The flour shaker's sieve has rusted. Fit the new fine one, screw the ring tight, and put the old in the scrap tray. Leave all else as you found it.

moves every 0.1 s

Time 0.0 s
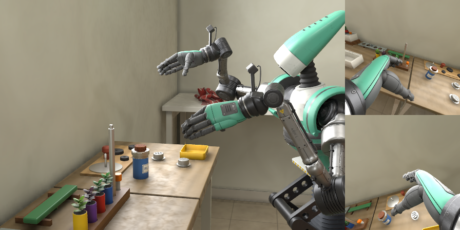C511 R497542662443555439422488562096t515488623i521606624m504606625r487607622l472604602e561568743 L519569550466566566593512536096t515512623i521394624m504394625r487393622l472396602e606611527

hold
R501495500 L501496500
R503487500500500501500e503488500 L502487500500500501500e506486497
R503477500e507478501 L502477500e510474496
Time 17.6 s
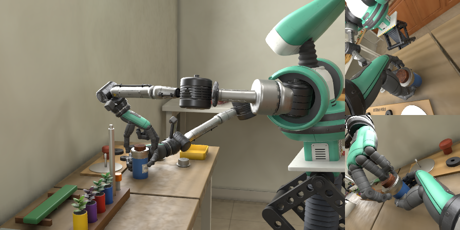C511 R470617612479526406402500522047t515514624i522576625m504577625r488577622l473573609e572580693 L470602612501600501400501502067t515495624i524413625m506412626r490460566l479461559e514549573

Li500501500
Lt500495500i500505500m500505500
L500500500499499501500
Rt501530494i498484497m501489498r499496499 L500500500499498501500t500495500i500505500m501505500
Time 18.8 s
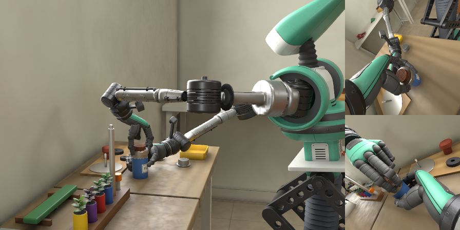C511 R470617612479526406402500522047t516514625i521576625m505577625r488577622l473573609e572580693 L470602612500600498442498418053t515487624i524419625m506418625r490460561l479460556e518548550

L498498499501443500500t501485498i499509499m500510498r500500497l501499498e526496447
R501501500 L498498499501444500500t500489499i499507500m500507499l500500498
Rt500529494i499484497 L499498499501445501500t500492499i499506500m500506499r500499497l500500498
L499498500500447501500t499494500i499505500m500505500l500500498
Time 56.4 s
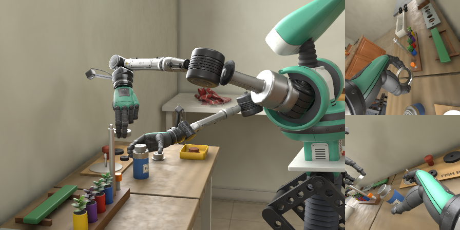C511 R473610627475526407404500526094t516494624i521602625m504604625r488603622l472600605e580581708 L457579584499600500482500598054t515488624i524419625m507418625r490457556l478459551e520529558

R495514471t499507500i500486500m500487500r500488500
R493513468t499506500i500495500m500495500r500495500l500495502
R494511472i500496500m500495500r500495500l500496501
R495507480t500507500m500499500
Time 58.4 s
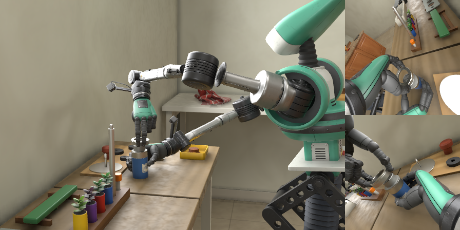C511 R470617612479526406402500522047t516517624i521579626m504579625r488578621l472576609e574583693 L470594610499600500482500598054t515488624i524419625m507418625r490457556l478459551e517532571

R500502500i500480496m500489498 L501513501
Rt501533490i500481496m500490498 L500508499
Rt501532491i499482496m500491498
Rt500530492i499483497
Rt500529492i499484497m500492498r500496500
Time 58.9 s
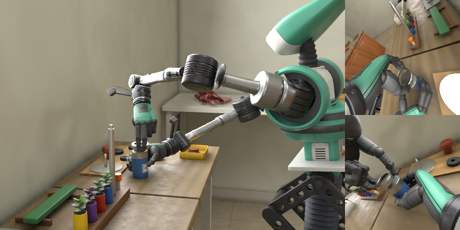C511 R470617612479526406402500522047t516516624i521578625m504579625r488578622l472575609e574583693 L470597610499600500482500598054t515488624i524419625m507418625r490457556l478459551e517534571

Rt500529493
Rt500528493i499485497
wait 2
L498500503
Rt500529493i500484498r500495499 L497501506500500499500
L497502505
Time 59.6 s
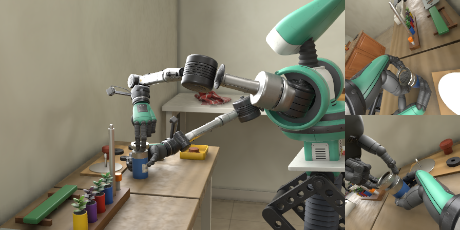C511 R470617612479526406402500522047t516516624i521578625m504579625r488578622l472575609e574583693 L469597612500600500482500598054t515488624i524419625m507418625r490457556l478459551e516535572

L499502502
L500502499
L500503499
L499504500
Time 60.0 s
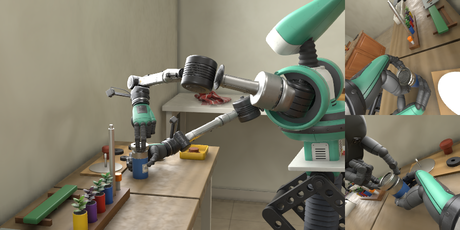C511 R470617612479526406402500522047t515516624i522578626m504579625r488578621l472575609e574583693 L469598612500600500482500598054t515488624i524419625m507418625r490457556l478459551e516535573

L499504500
L500502500
Rt499528493i499485497r500496500
L500500500
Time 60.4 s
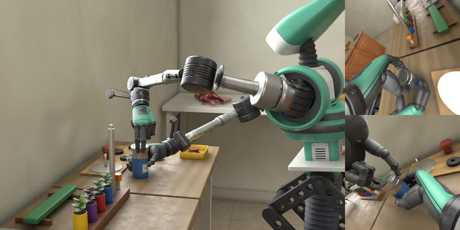C511 R470617612479526406402500522047t515516624i521578626m504579625r487578622l472575609e574583693 L469599612500600500482500598054t515488624i524419625m507418625r490457556l478459551e516536573

hold
hold
Rt500529493 L500502500
L500503500500502500500
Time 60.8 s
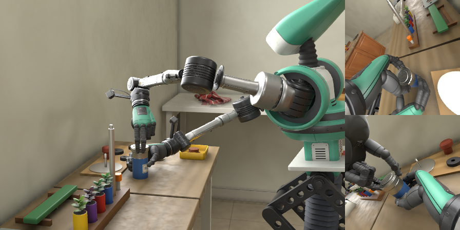C511 R470617612479526406402500522047t515516624i521578625m504579625r487579622l472575609e574583693 L469600612500600500482500598054t515488624i524419625m507418625r490457556l478459551e516536573

L500504500500513500500
L500502500500527500500
L500501500501542500500e505488476
L499501500501551500500t501487499
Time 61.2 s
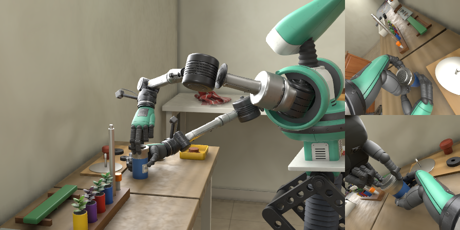C511 R470617612479526406402500522047t515516624i521578625m504579625r487579622l472575609e574583693 L469601612500600500526500597054t515489624i524420625m507418625r490457556l478459551e517533567

L499500500501555501500
L500500501501556501500
L500500500500557501500
Rt500530492i499484497m501492499 L500500500500557501500t501485499m500506499
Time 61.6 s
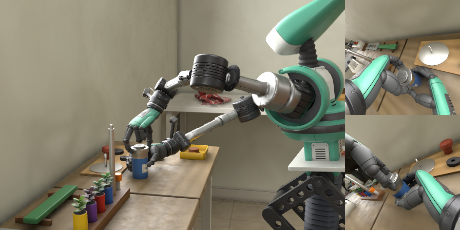C511 R470617612479526406402500522047t515516624i521578625m504579625r487579622l472575609e574583693 L469601612500600500588500548054t515489624i524420625m507419625r490457556l478459551e521532549

L500500500501557500500
L500500499501556500500
L499500499501555501500
L499500499501554501500
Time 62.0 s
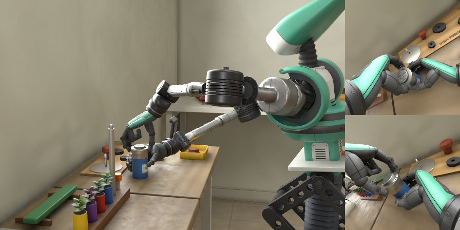C511 R470617612479526406402500522047t515516624i521578625m505579625r487579622l472575609e574583693 L470601613500600499596499471054t516489624i524420625m507418625r490457556l478459551e530540531

L499499498501551501500t499486499i499506500
L499499498501547500500
L498500498501545500500
L498500499501544500500
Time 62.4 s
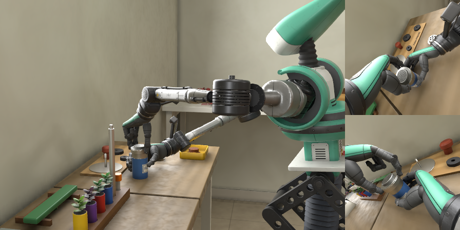C511 R470617612479526406402500522047t515517624i521578625m505579625r487579622l472575609e574583693 L470601612500600499556499417054t516488625i524419625m507418625r490457556l478459551e533545525

Re500499500 L498500499501543500500t499486498i499508499m500508499e491509509
L498500498500547499500
L499500498500553499500t498486498
L499501499501556499500
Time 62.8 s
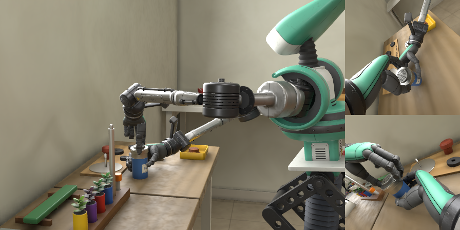C511 R470617612479526406402500522047t515517624i521579625m505579625r487579622l472575609e574582693 L470601612499600499489499401054t516487624i524418625m507417626r490457556l478459551e528547531

L500501500501557499500
L500501500500557499500t498488499
L500501500500557499500
L500501500500557499500e480499562
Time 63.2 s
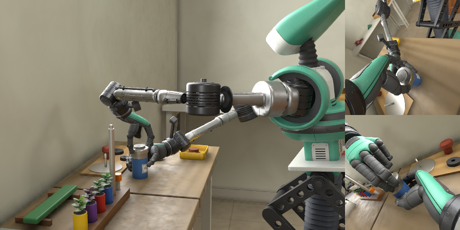C511 R470617612479526406402500522047t515517624i521579625m505579625r487579622l472575609e574582693 L470601612499600501421499439054t515488624i523419625m507418626r490457556l478459551e518550551

L500502500499556499500i500507500m500508499
L500501501499550499500
L501501501499540499500e496497540
L501501500499525499500
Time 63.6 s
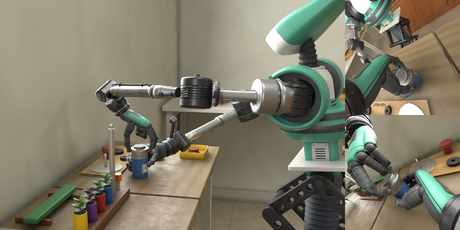C511 R470617612479526406402500522047t515517624i521579625m505580625r487579622l472575609e574582693 L470601612499600501400499499054t514488624i524420625m507418626r490457556l478459551e514549571

hold
L500501500
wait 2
Rt501530492i500483497m499491498r501494499 Lt501488499i499505500m500506499
L500501501500499500500t501495500i500502500m500502500
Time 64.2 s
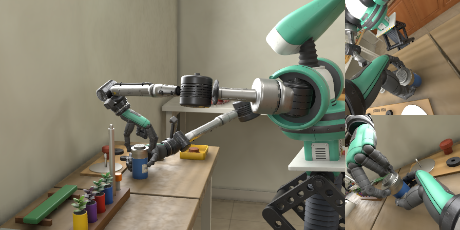C511 R470617612479526406402500522047t515517624i521579625m504580625r488579622l472575609e574582693 L470601612500600500400500504054t514489624i524420625m507418626r490457556l478459551e514548574

L500501501500498500500t500501500i500499500m500499500
L501501501500495500500i500499500m500499500
L500501500500485500500t500502500i500498500m500498500
L500500500500472499500t500502500i500498500m500498500e501499479
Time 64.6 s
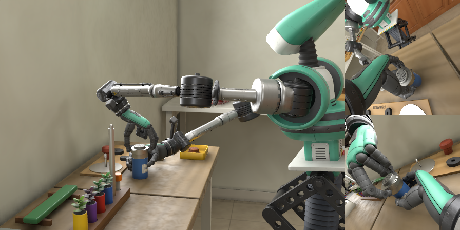C511 R470617612479526406402500522047t515517624i522578625m504579625r488579622l472575609e574582693 L470601612499600500400499494058t514491624i524418625m507416626r490457556l478459551e514548571

L500499500500458499500t500504500i500495500m500496500r500500501
L500499500500449500500t501504500i500495500m500496500r500503503l501502503
L500498500500444500500t501502500r500502506l500502505e514496442
L500498500501443499500r500501504l500501504
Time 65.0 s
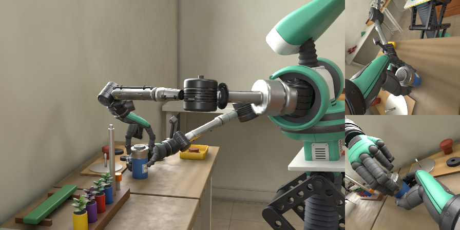C511 R470617612479526406402500522047t515517624i522578625m504579625r488579622l472575609e574582693 L470602612499600499425499434066t514494624i524413625m507412626r490460559l479460554e517548553

L500498500501443499500r500500503l500500502
L500499500501443500500i499500500r500500502l501500502e526497449
L499498501501444500500
L500499501501445500500r500500502l500500502
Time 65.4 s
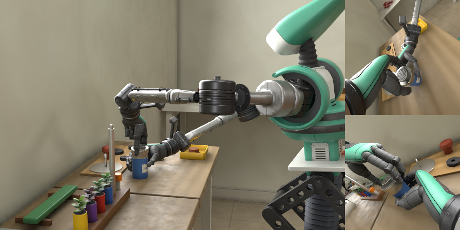C511 R470617612479526406402500522047t515517624i522578625m504579625r488579622l472575609e574582693 L470602612500600499495499400067t514494624i524412625m507412626r490460562l479461557e527546533

L500499501501449500500r500500502l500500502
L500499501501454500500r500500502e514496483
Rt502530492r500495499 L500499501500456500500r500500502l500500502
L500499501500456500500
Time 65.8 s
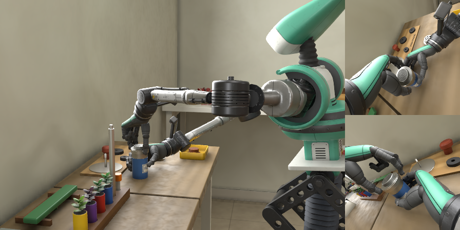C511 R470617612479526406402500522047t515517624i522578625m504579625r488579622l472575609e574582693 L470601612501600500559499419067t514494624i523412625m507412626r490460565l478461559e533545525

L500500500500455500500e496502502
L499500501500451500500
L498500501499446500500
L498499501499443500500
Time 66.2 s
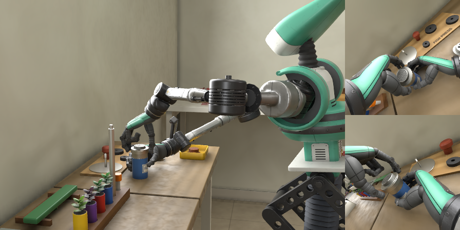C511 R470617612479526406402500522047t515517624i522578625m504579625r488579621l472575609e574583693 L470601612500600500597500475067t514494624i523412625m507412626r490460566l478461560e530544528

L499500500499443499500
L499500499499443499500
L499501500499443499500e477488550
L500501500499442499500
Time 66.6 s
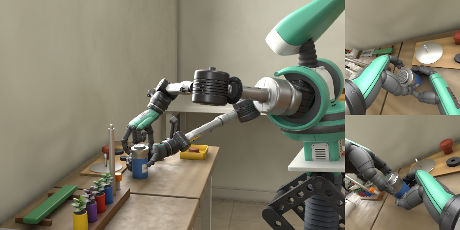C511 R470617612479526406402500522047t515517624i522578625m504579625r488579621l472575609e574583693 L469601612500600501585499553067t514494624i523412625m507412626r490460566l478461560e521540545

L500500500498442499500m500500499
L501502499498443498500e488501546
L501501500499444498500e492493547
L501499500499450499500e497488540
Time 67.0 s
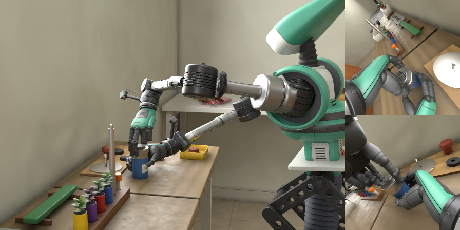C511 R470617612479526406402500522047t515517624i522578625m504579625r488579621l472575609e574582693 L469602612500600500521500598067t514494624i523412625m507412625r490460566l478461560e516539564

L501499501499460500500
L500499500500476500500
L500500499500490499500
L500500499
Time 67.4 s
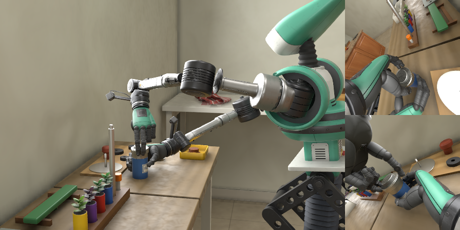C511 R470617612479526406402500522047t515517624i522578625m504579625r488579621l472575609e574583693 L469601612500600500482500598067t514494624i523412625m507412625r490460566l478461560e515538572

hold
Lt501499500i500501500m500502500
L500500500500501500500t501495500i500505500m500505500
L500500500501502501500
Lt500495500i500505500m500505500
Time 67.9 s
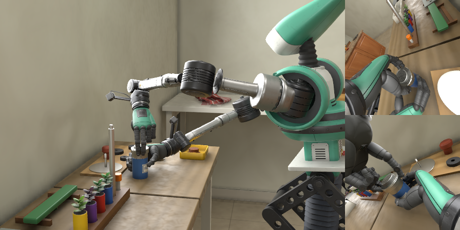C511 R470617612479526406402500522047t515517624i522578625m504579625r488579621l472575609e574583693 L469601612500600500483500599060t515491624i523416625m507416625r490460566l478461560e516538572

L500500500500502500500t500498500i500501500m500501500
L500500500500512500500t500488500i500505500m499505500r500500499l501500499
L500500500500525500500t501474496i499511499m499511498r500500497l501500497e502492488
L500500499500539500500t502463492i499517498m499517496
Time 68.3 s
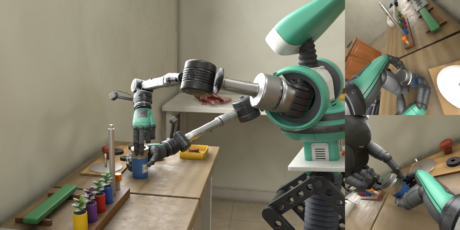C511 R470617612479526406402500522047t515517624i522578625m504579625r488579621l472575609e574583693 L469601612500600501500499600054t516489625i523419626m506419625r490460564l479461559e516537569

L500500500500550500500t501468493i499515498m500514497r500500497e508486469
L500499500500555501500t501470494i499516498m500516497r500500497l501500498
L500499500501557501500t500475495i499512498m500512497l501500498
L500499499501557500500t499481497i499509499m500510498r500500497l500500498e515501452
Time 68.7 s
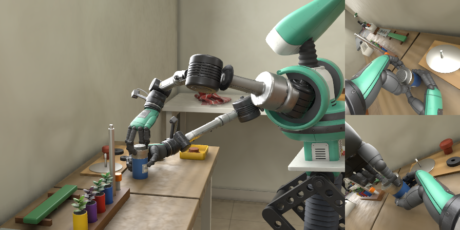C511 R470617612479526406402500522047t515517624i522578625m504579625r488579621l472575609e574583693 L469602612500600500567500574053t516488625i524420626m506419625r491460561l479461556e519533554

L500499499500557500500t499486498i499507499m501507499l500500498
L500499500500557501500t499489499i499504500m501505500r499499497l500500498
L500499499501557501500t498491500i500503500m501504500l500499498
L500499499501556501500t498491499m500504499
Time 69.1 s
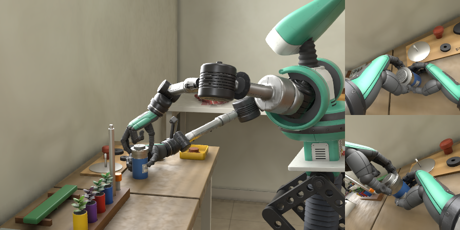C511 R470617612479526406402500522047t516517624i522578625m504579625r488579621l472575609e574583693 L470602612501600499600499502055t516489625i524419626m507419626r490459558l479460553e527538535

L500499499501555501500t499489499i499505500m500506499r500499499l500499499
L499499499501552501500t499484498i499508499m500508498l500499499
L499499499502548501500t500483498i499509499m500509498r500499499
L499498499502545500500r500499499l500499499
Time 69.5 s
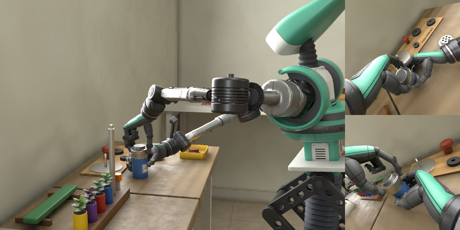C511 R470617612479526406402500522047t516517624i522578625m504579625r488579621l472575609e574583693 L470602613501600499575499434054t516488624i524419626m507419625r490458557l478459552e533544525

Rt500530492i498483497m501491498r500496500 L498498498501544500500t499484498i499508499r500499499
L498498499501544501500t499485498
L499499499501547500500e486511516
L499499499501552500500
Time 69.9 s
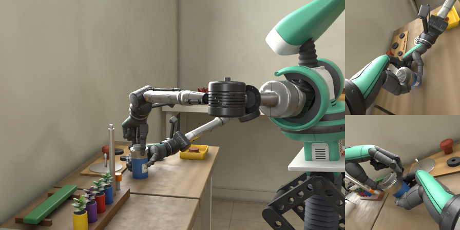C511 R470617612479526406402500522047t516517624i521579625m504579625r488579622l472575609e573583693 L470602612500600499521499402054t516488624i524419625m507418625r490457556l478458551e530547528

L499499499501555500500t499486499i499507500m500508499
L499499500501557500500t499487499
L500500500500557499500e474501552
L500500500500557499500t499488499i499508499
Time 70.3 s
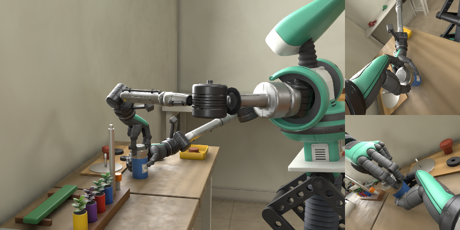C511 R470617612479526406402500522047t516517624i521579625m504579625r488579622l472575609e573583693 L470602612499600500445499416054t515488625i524419626m507418626r490457556l478458551e520549544

L500500500500557500500e480497561
L501501500500557500500
L500500500499552500500t501486498
L500500500499543499500e497499541
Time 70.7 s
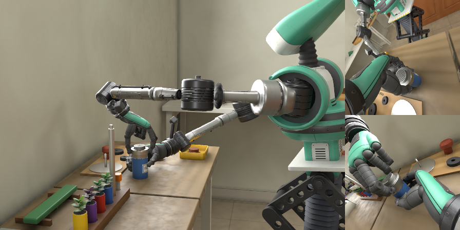C511 R470617612479526406402500522047t515517624i521579625m504579625r488579622l472575609e574583693 L470602612499600500402499479054t515489625i524419625m507418626r490457556l478458551e514549567

L500500500499528499500
L500499500500513500500
hold
Lt500487499i499506499m500507498
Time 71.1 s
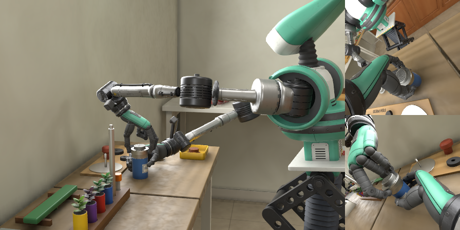C511 R470617612479526406402500522047t515517624i521578625m505579625r488579622l472575609e574583693 L470602612500600501400500505054t515489624i524420625m507419626r490457556l478458551e514549573

Lm500506498
Lt500494500i500502500m500503500
L500499500499499500500t500499500i500500501m500500501
Rt499530492i500483497r500495499 Lt500501500i500499500m500499500
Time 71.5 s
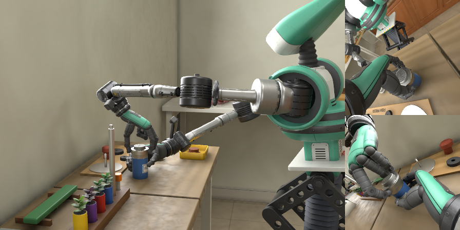C511 R470617612479526406402500522047t515517624i521578625m505579625r488579622l472575609e574583693 L470602612500600500400500504056t515490624i524419626m507418626r490457556l478458551e514549573

L500500500500498500500t500501500i500498500m500498500
L500500501500490500500t500502500i500498500m500498500
L500500500500478500500t500503500i500497500m500497500e501498483
L500500499500464500500t500504500i500495500m500496500r500502503l500500502
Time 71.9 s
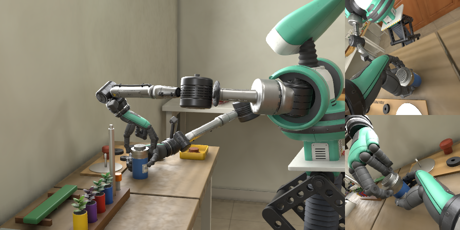C511 R470617612479526406402500522047t515517624i522578625m505579625r488579621l472575609e574583693 L470602612499600499402499483062t515493624i524416626m507415626r490458556l478458551e514549570

L499499499500452500500t500503500r500502506l501502505
L499499500500445500500t500501500r500502506l500501503e512496445
L499498500501443500500r500500503l501502505
L500498500501443500500r500500502
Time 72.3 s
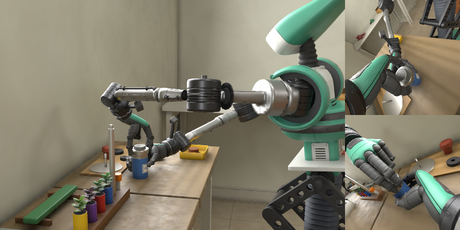C511 R470617612479526406402500522047t515517624i522578625m505579625r488579621l472575609e574582693 L470602612499600499441498419067t515494624i524412626m507413626r490460562l478460557e518547550

L500499500501443500500r500500502e526497446
L500499500501444500500l500500502
L500499501501445500500r500500502
L500499501501448500500r500500502l500500501
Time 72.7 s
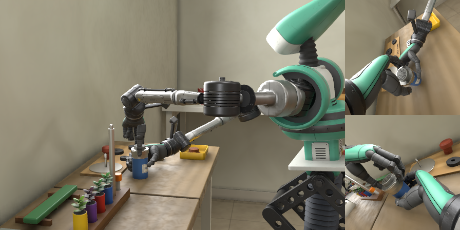C511 R470617612479526406402500522047t515517624i522578625m505579625r488579621l472575609e574582693 L470602612501600499516499401067t515494624i524412626m507413626r490460565l478461559e528546531

L500499501501451501500
Re500500501 L500499501501454501500e512495487
L500500501500455500500
L499500501500455499500e498498501
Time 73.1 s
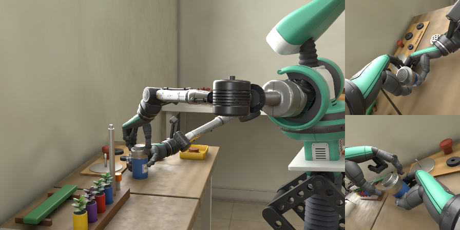C511 R470617612479526406402500522047t515517624i522578625m505579625r488579621l472575609e574582693 L470602612501600499573499431067t515494624i524412626m507413626r490460566l479461559e533545525

Re500502501 L499500501500452499500e493503507
L499501500500447500500
L499499500499444500500
L499500501499443500500
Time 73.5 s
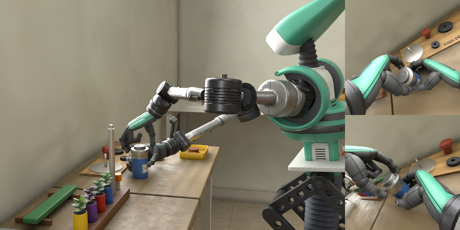C511 R470617612479526406402500522047t515517624i522578625m505579625r488579621l472575609e574583693 L470602612501600501600499498067t515494624i524412626m507413626r490460566l479461559e529545530

L499500501499443499500e474489544
L499501500499443499500e476487549
L500501499499443499500
L500500500499443499500e482496551
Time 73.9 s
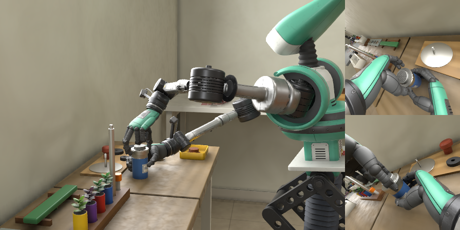C511 R470617612479526406402500522047t515517624i522578625m505579625r488579621l472575609e574583693 L469602612499600502571499571067t515494624i524412626m507413626r490460566l479461559e520540548

L501502500499443498500e486499548
L501501500499443498500e490495548
L501501500499447498500e495492542
L500498500499456499500e498493533
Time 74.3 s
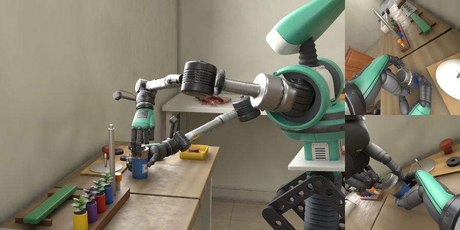C511 R470617612479526406402500522047t515517624i522578625m505579625r488579621l472575609e574582693 L469602612500600501501499600067t515494624i524412626m507413626r490460566l479461559e516538567

Rt501530492r500496500 L501500500499471499500
L500500500500487500500
L500500500500496500500
hold
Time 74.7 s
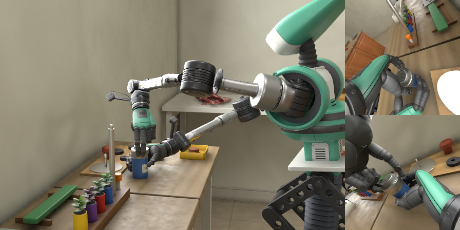C511 R470617612479526406402500522047t515517624i522578625m505579625r488579622l472575609e574583693 L469602612500600500482500598067t515494624i524412626m507413626r490460566l479461559e516539572

hold
L500500500500502500500t500495500i500504500m499505500
hold
L500500500500502500500t500495500i500504500m500505500
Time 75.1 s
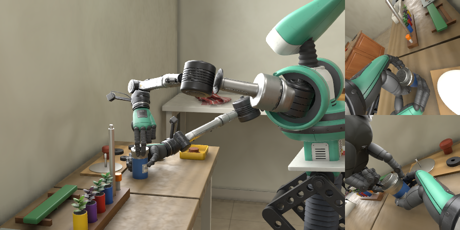C511 R470617612479526406402500522047t515517624i522578625m505579625r488579622l472575609e574583693 L469602612500600500484500599060t515491624i524416626m506417626r490460566l479461559e516538572

L500500500500504499500t500501500i500504500m500504500
L500500500500515500500t500497500i500501500m500502499
L500500501500527500500t501483498i499507499m500508498r500500499l500500499
L499500501500541501500t502469494i499513498m500514496r500500497l501500497e504490476
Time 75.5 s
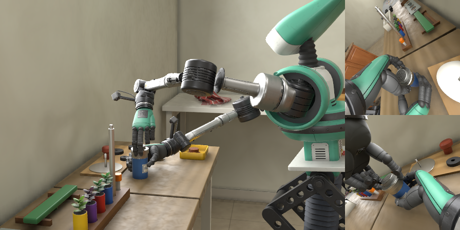C511 R470617612479526406402500522047t515517624i522578625m505579625r488579622l472575609e574583693 L469602612500600500511500599054t516489624i524419625m506419625r490460565l478461559e516537569

L499499500500551501500t502465493i499515498m500517496
L500499500500556500500t501471495i499512499m500515497r500500497e511488460
L500499500500556500500t501474496m500514497r500500497l501500498
L500499500501556501500t500480497i499509499m500511498l500500498
